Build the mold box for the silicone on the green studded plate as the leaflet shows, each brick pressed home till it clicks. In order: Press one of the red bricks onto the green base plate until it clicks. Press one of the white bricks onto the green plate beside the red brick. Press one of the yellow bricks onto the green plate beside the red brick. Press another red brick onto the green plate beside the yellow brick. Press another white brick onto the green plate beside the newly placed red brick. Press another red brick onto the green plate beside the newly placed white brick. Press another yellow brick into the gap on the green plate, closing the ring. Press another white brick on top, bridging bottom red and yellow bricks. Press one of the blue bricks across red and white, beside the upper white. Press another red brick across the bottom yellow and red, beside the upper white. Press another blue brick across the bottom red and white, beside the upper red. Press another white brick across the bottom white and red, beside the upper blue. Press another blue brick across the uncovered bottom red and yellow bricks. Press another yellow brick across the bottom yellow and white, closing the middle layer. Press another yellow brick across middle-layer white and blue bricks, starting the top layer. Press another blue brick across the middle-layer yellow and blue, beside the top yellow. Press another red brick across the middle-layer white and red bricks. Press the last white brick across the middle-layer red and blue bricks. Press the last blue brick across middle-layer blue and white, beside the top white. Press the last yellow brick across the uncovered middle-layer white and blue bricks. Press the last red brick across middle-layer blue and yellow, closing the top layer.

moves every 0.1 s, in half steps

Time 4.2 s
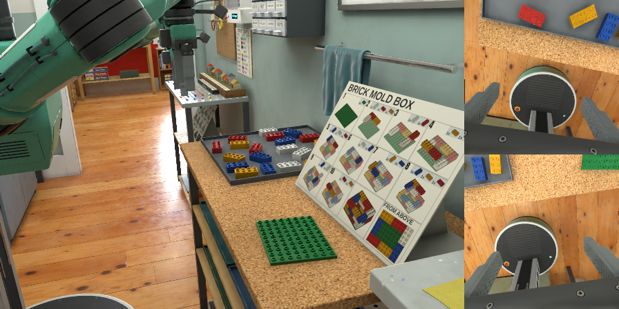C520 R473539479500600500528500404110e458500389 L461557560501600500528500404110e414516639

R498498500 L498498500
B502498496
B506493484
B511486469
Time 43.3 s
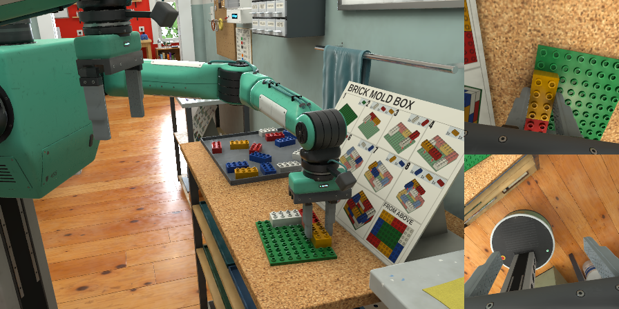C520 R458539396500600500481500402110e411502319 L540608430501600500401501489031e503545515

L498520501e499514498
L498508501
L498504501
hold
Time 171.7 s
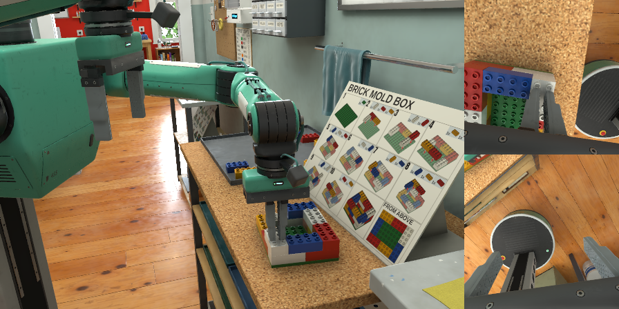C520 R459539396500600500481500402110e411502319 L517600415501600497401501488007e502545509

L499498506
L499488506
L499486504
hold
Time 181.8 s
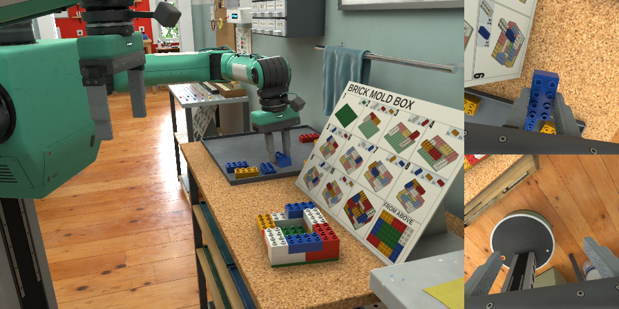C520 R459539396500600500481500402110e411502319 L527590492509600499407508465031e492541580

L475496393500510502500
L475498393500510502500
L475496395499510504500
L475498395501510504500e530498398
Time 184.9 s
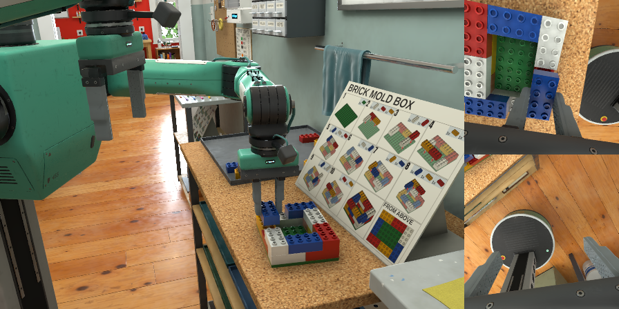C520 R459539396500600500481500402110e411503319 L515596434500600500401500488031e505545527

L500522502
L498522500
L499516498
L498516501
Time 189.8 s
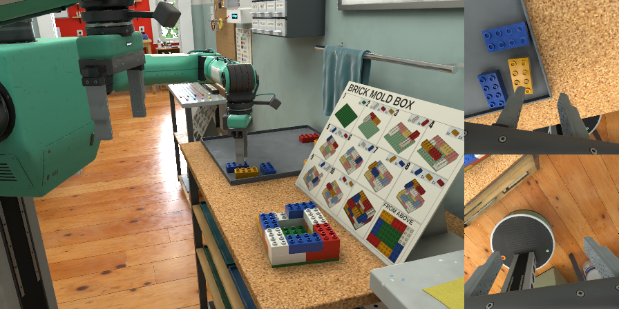C520 R459539396500600500481500402110e411502319 L504595509500600500480500402045e478545599

L493520544500464500500
L494516533500468500500
L494514523500476500500
L495510513500484500500
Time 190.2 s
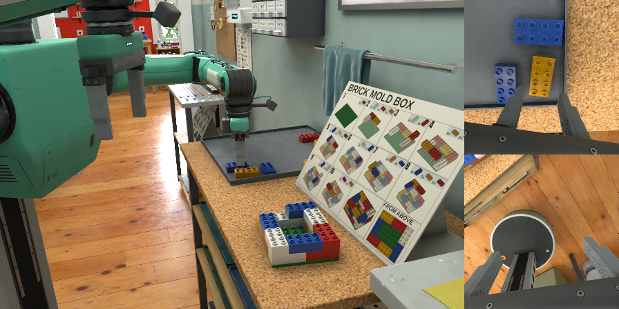C520 R459539396500600500481500402110e411502319 L503600517500600500504500400045e472546605

L498504508500492500500
hold
L498498500
hold
L498498500
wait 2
L499498498
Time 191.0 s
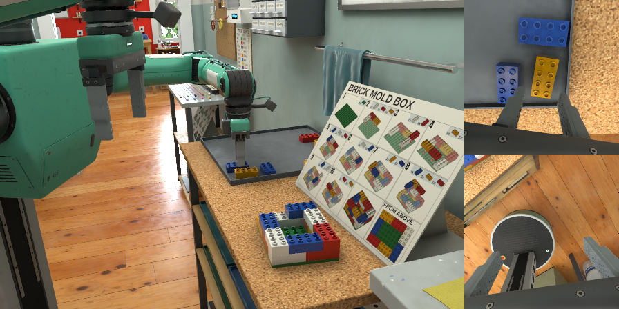C520 R459539396500600500481500402110e411502319 L503600518500600500506500400045e472546605

hold
hold
hold
L498512501
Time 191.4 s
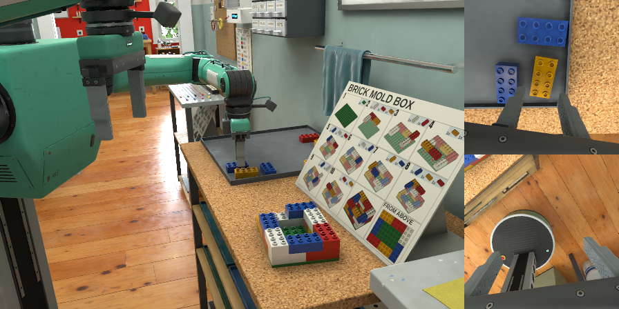C520 R459539396500600500481500402110e411502319 L503600517500600500506500400045e472546605

L498524501500498500500
L500530502
L498528500
L498524500
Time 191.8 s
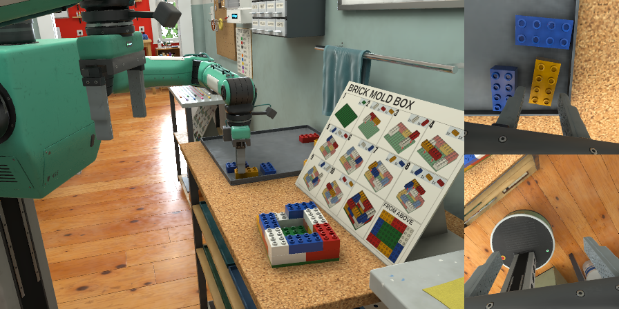C520 R459539396500600500481500402110e411502319 L503605518500600500507500400045e472548605

L498518501
hold
hold
L500498500
hold
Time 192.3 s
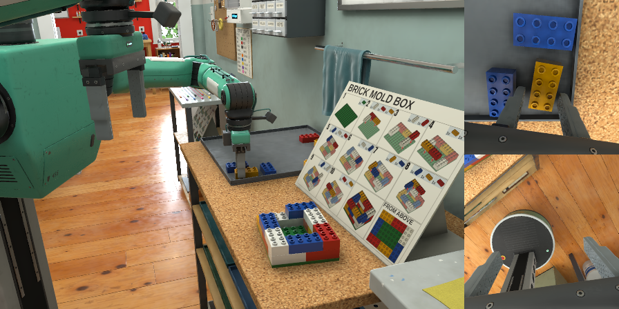C520 R459539396500600500481500402110e411502319 L503608518500600500507500400045e471549605

L498498500500500500460
L498498500500500500460
L498498500500500500468
hold
L498496500
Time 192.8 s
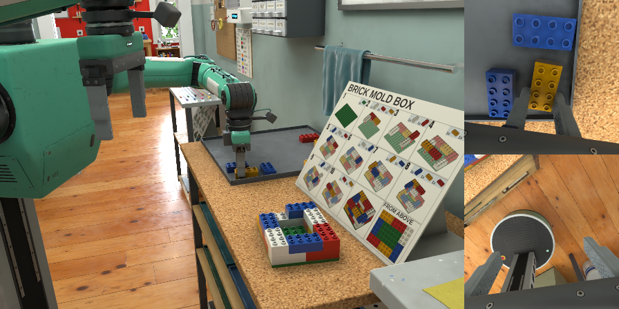C520 R459539396500600500481500402110e411502319 L503608518500600500507500400031e471549605

L498480500
L498460500
L500446500500502500500
L501446496500504500500e510474494
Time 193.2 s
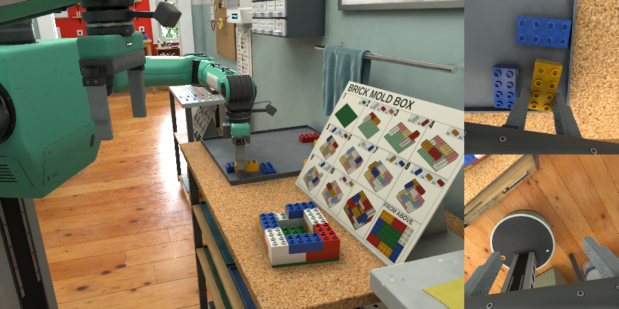C520 R459539396500600500481500402110e411502319 L503602518500600500507500400031e472547605

L500454490500514500500e513478491
L502466484500524500500
L503478478500532500500
L505486472500536500500
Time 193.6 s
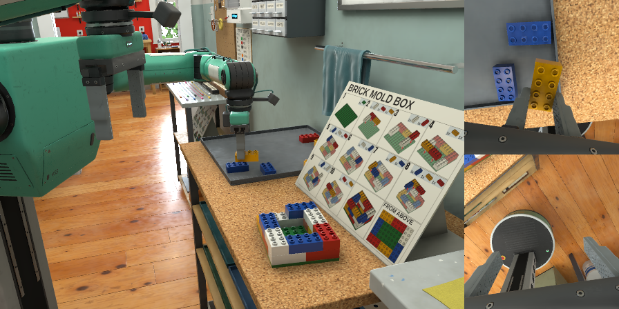C520 R459539396500600500481500402110e411502319 L504594514500600500491500400031e475544602

L508490469500538500500
L508494467500538500500
L506496467500538500500
L506496468500538500500
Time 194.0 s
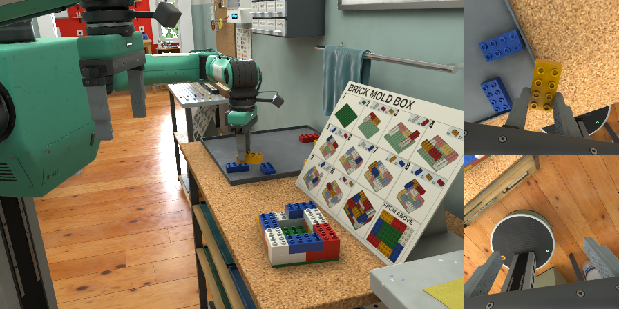C520 R459539396500600500481500402110e411502319 L506593508500600500464500407031e480544596

L506498468498538500500
L506498468499538498500
L506496467500538498500
L506496467500538500500e525496467
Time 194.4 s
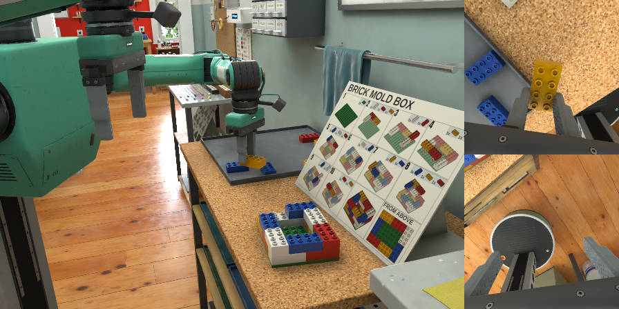C520 R459539396500600500481500402110e411502319 L508593501500600500440500420031e485545590

L506496467500540500500e522496470
L508496469498540500500e520498470
L508496469500538500500e520498470
L506496468500538500500e520500470
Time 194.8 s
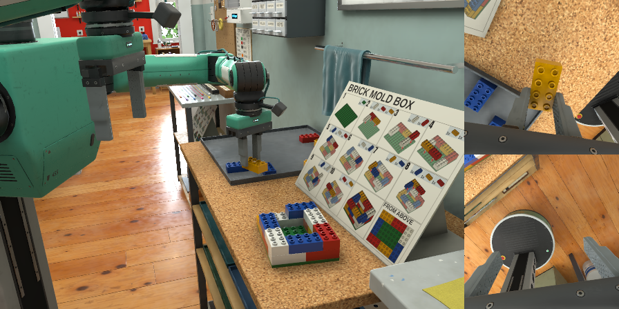C520 R459539396500600500481500402110e411502319 L509592495500600500421500438031e489544584

L506494467500538500500e521496466
L506496468500538500500
L508494467498538500500
L508496469498538500500
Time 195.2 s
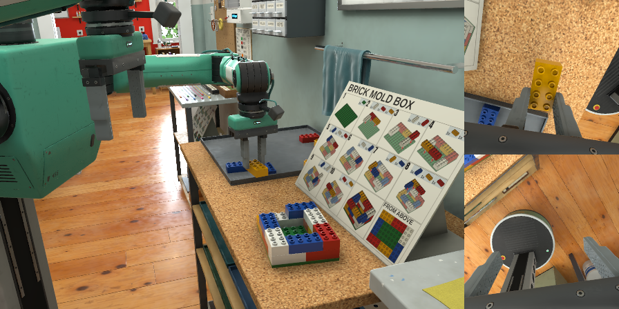C520 R459539396500600500481500402110e411502319 L511592488500600500407500462031e493544578

L506496468500538500500
L506494468500538498500
L506494467499540498500
L508496467498540500500
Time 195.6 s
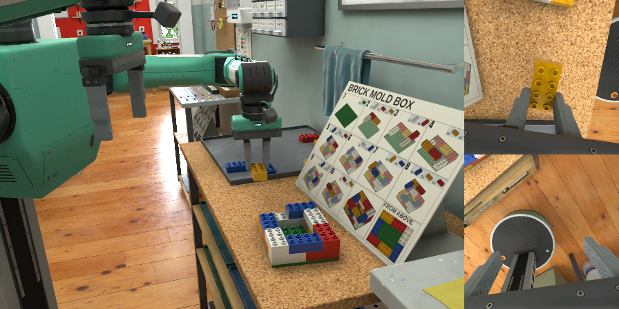C520 R459539396500600500481500402110e411502319 L513591480500600500400500494031e497543571

L508496469500538500500
L506496468500538500500
L506496468500538500500
L506496468498538500500e512492470
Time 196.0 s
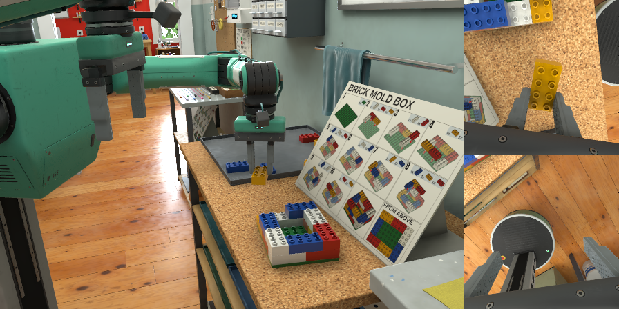C520 R459539396500600500481500402110e411502319 L515590473500600500402500522031e499543564

L506496467498538500500
L508496469500538500500
L506496468500538500500
L508498469500538500500
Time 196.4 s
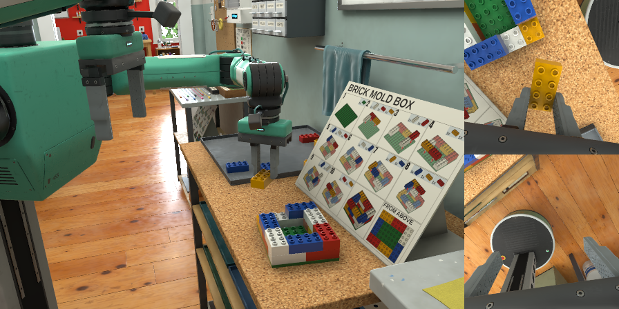C520 R459539396500600500481500402110e411503319 L517590466500600500412500548031e502542557

L508498469498540500500
L508498469498540500500
L506498468499538498500
L506498468500538498500
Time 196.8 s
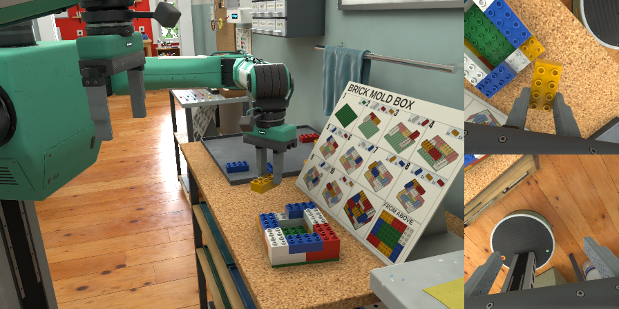C520 R459539396500600500481500402110e411503319 L518590459500600500430500571031e503542550

L508498469500538500500
L506498468500538500500e505496464
L505500472498538500500e504496468
L504502474498538500500e503498470
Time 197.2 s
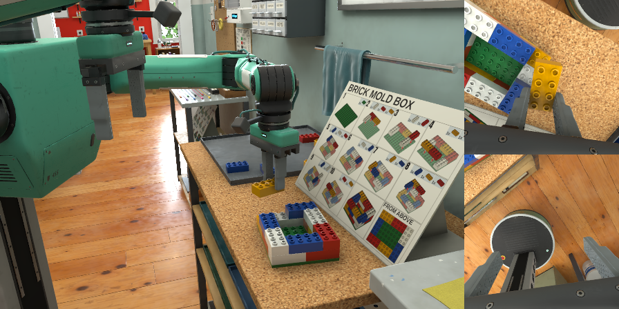C520 R459539396500600500481500402110e411502319 L520589452500600500449500586031e504541543

L505506481500538500500e502504474
L504502484500538500500e503500480
Re504504501 L502506490498534500500e503502488
L500508492498528500500
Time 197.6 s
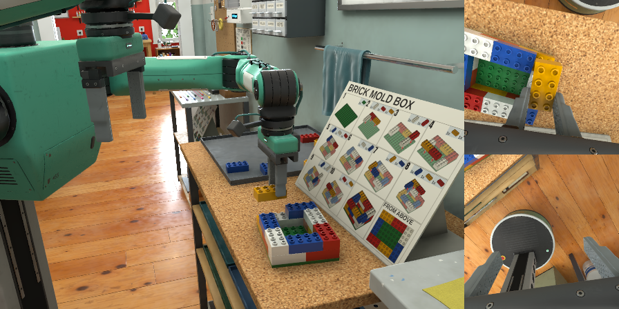C520 R459539396500600500481500402110e411503319 L521592448500600500478500598031e505542539

L499506496498520500500
L498512500500514500500
L500508502
L500508502
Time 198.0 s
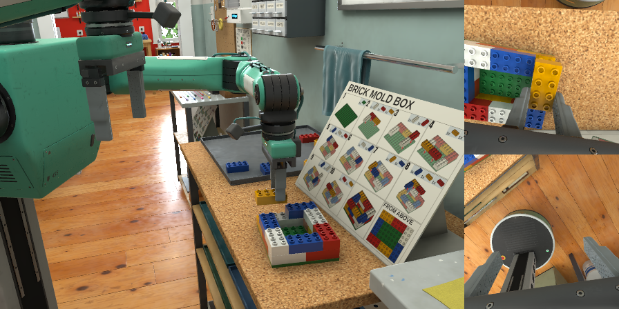C520 R459539396500600500481500402110e411502319 L521593447500600500489500599031e505543539

L498506501
L498506501
hold
L499502504
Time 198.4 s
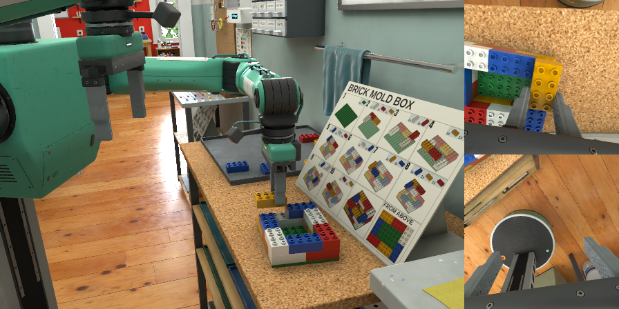C520 R459539396500600500481500402110e411502319 L521595447500600500488500599031e505543538

hold
hold
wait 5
L499510504499500498500
L499520504499500496500
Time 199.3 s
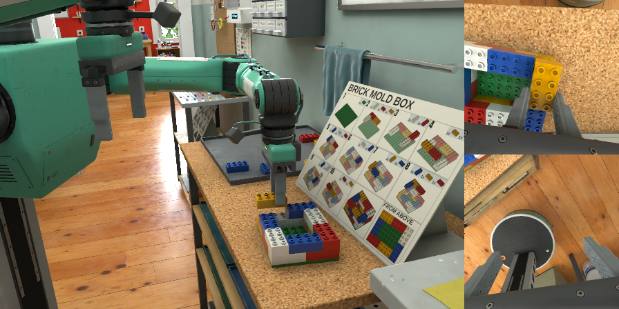C520 R459539396500600500481500402110e411502319 L521596447501600500488500599031e504544539

L500524502
L502520499
L502518499
L500516500
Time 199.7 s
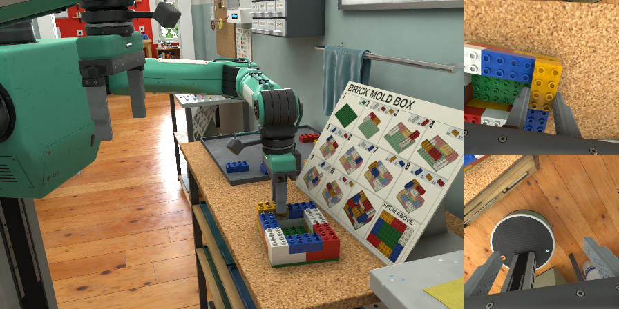C520 R459539396500600500481500402110e411502319 L522601447502600500488500599031e504546539

L498518501499500498500
L497520503
L499530504500500498500
L499540504
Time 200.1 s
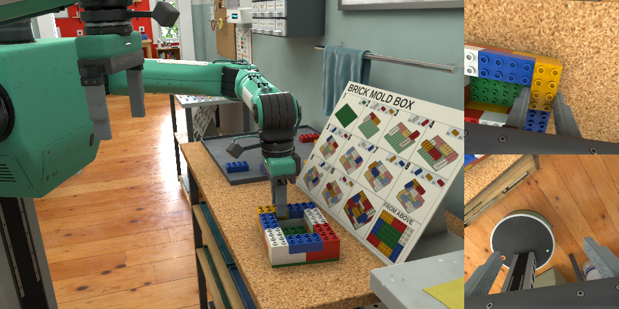C520 R459539396500600500481500402110e411502319 L522603447503600499488502599031e504548539

L497536503502500499500
L497532503
L497520503501500502500
L497506503501500504500
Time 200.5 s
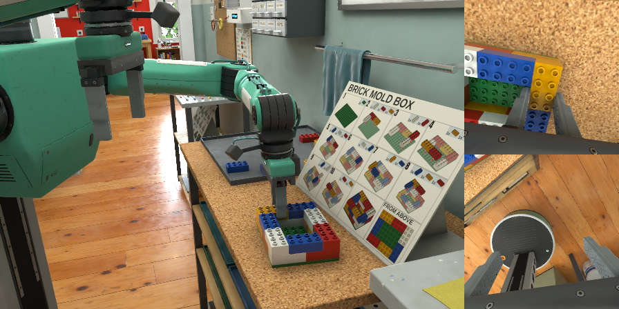C520 R459539396500600500481500402110e411502319 L522603447504600499488501599031e504548539

L497504503
hold
hold
hold
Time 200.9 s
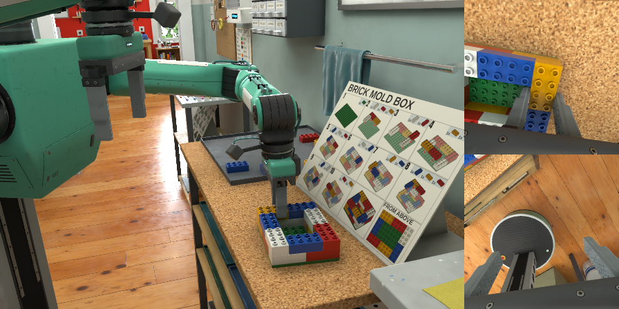C520 R459539396500600500481500402110e411502319 L522603447503600499488501599031e504548539

L498498501500500500500
hold
hold
hold
L500498502500500500514
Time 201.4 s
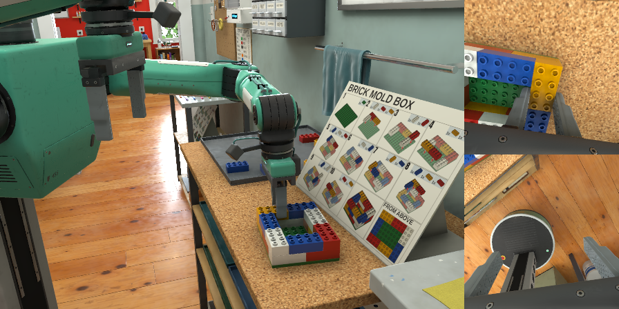C520 R459539396500600500481500402110e411502319 L522603447503600499488501599031e504548539

hold
hold
hold
L497498503
L497486503500500502500
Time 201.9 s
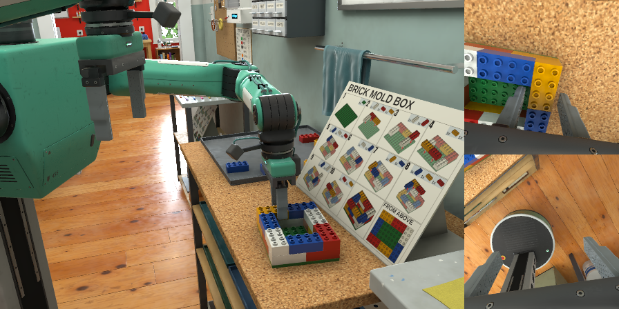C520 R459539396500600500481500402110e411502319 L522603447503600499488501599045e504548539

L497470503
L502456507500498502500
L505452512
L515456524500488500500
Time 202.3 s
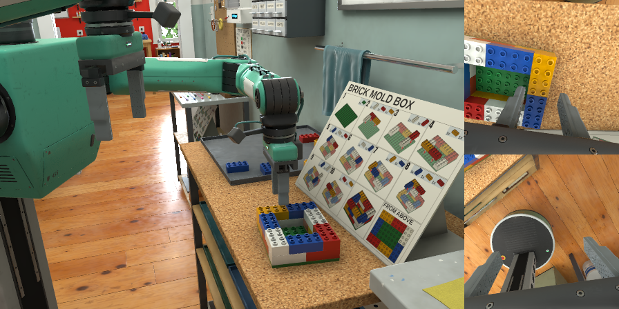C520 R459539396500600500481500402110e411502319 L523594448502600499487501599045e504544540

L521466540500478500500
L523478564500470500500
L521486580500466500500
L514492594500462500500e484496581
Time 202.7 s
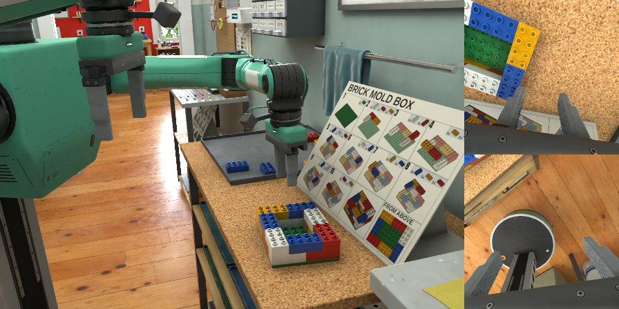C520 R459539396500600500481500402110e411502319 L528590462502600500465501594045e503543550

L504496600500460500500e478498587
L495498604502460500500e473500590
L489498602501462502500e470500585
L489498602500462502500
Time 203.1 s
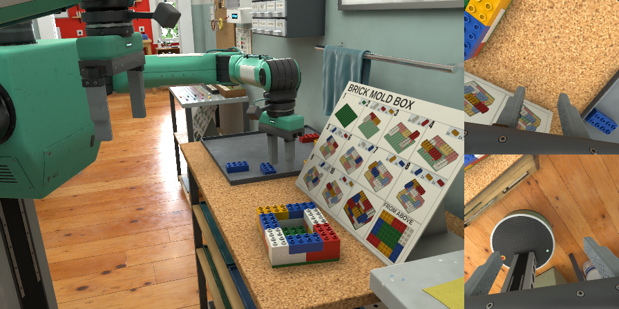C520 R459539396500600500481500402110e411503319 L527590483502600500440501580045e498542569

L491498603500462502500
L493498603502462500500
L499498603502462500500
L512502600500462500500
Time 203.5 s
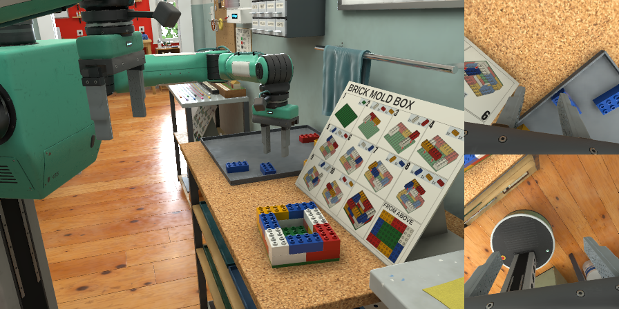C520 R459539396500600500481500402110e411503319 L527590505501600500420501560045e488542587

L528506596500462502500e459496556
L547508586500460502500
L564512574500460500500
L572518557502462500500
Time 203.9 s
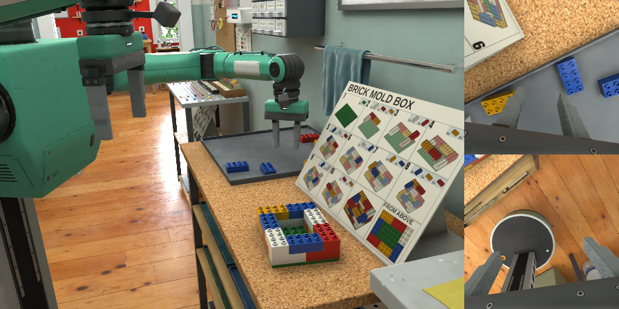C520 R459539396500600500481500402110e411502319 L538592522500600500406500534045e481542596

L576518542502462500500
L572518526500462498500
L564520518500462498500
L551518511500464498500
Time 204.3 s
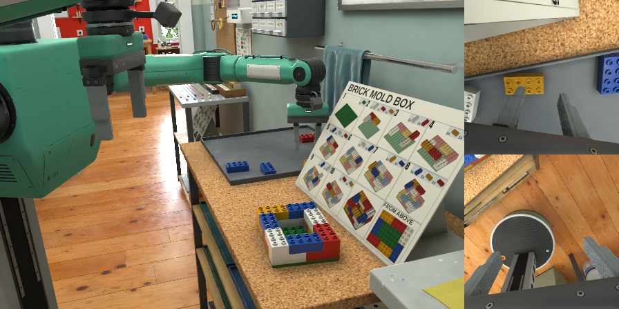C520 R459539396500600500481500402110e411502319 L552597528499600500400499507045e484544592

L540514506500468498500
L526510502500476498500
L514506501500484500500
L504504499500492500500e506498491
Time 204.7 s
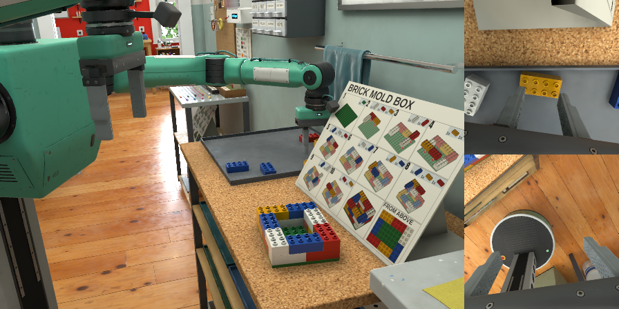C520 R459539396500600500481500402110e411502319 L557599529499600500400499491045e486546589

L500500500500496498500e503494497
hold
hold
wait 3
L499498498
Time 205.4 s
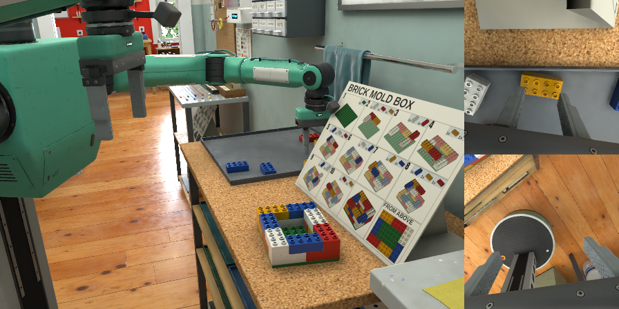C520 R459539396500600500481500402110e411502319 L557599529500600500400500490045e486545589

hold
hold
hold
L500500502500500500532
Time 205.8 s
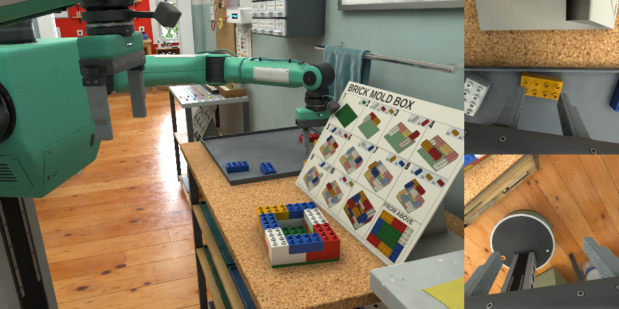C520 R459539396500600500481500402110e411502319 L558599528500600500400500490045e486545589

L499504504
L499506504
L498506501
L498512500
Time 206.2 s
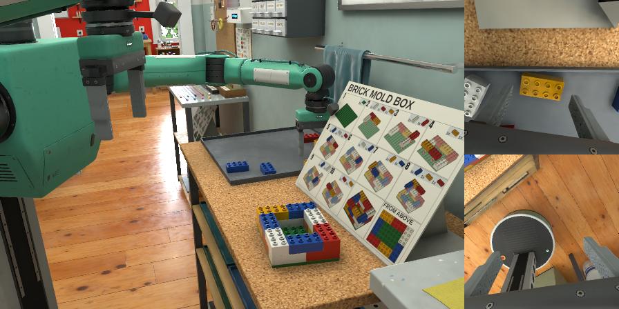C520 R459539396500600500481500402110e411502319 L558601529500600500400500490077e486545589

L498520500
L498526500
L498528501
L498522501
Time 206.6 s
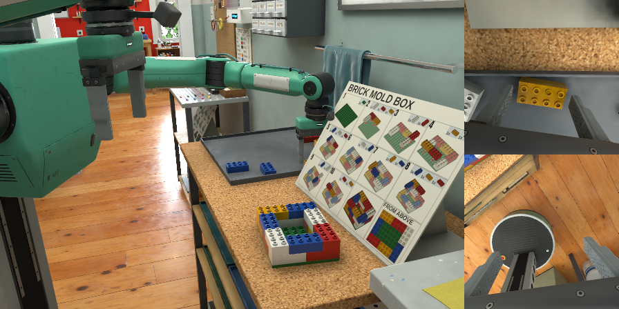C520 R459539396500600500481500402110e411502319 L558607529500600500400500490077e486548589

L498516500
L498508500
hold
hold
hold
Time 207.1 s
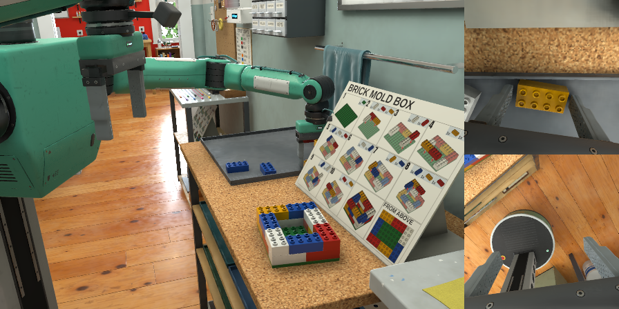C520 R459539396500600500481500402110e411502319 L558608529500600500400500490077e486549588

L498498500500500500460
L498498500500500500460
L498498500500500500460
L498498500500500500490
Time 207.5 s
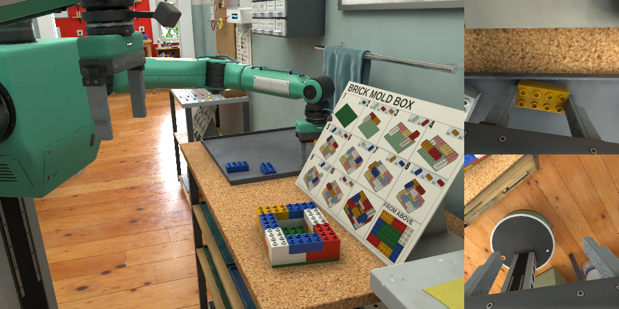C520 R459539396500600500481500402110e411502319 L558608529500600500400500490063e486549588

L498486500500500500490
L498468501500500500490
L496452501
L488446497500504500500
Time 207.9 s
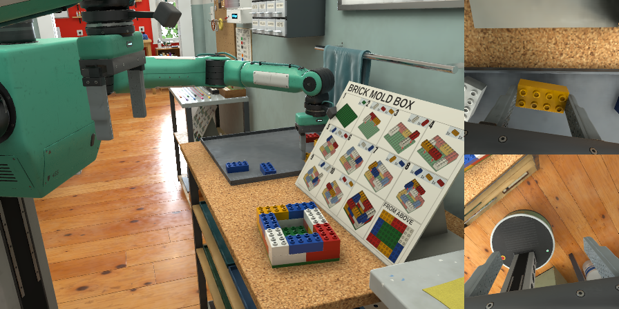C520 R459539396500600500481500402110e411502319 L557602529500600500400500491063e486547589

L477448492500510500500
L460456486500518500500
L442466477500528500500e490484516
L426472467500534502500e490484516
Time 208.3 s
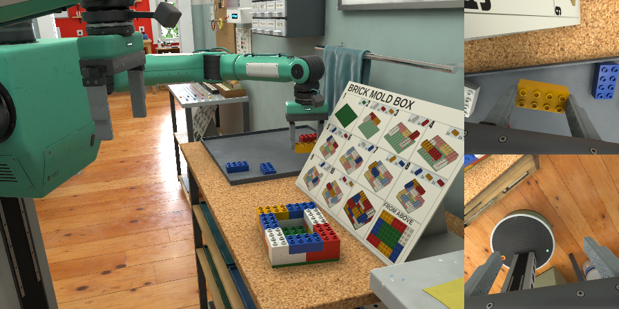C520 R459539396500600500481500402110e411502319 L548593525501600500400501506063e484543592

L418476455500538502500
L419480443500540502500
L430482427500540502500
L443484414500540502500
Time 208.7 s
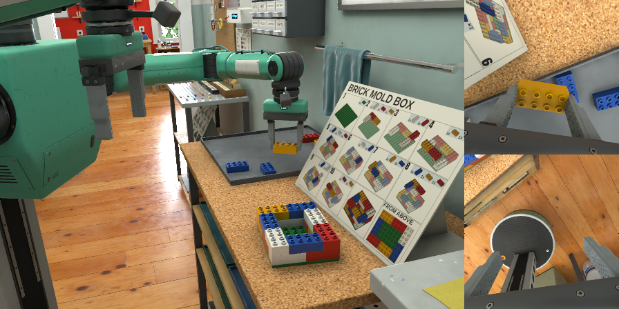C520 R459539396500600500481500402110e411503319 L533590512500600500406500534063e484542592

L462484406500540500500
L481484401498538500500e544496431
L498484399498538500500e547492419
L511486398500540500500e547488411
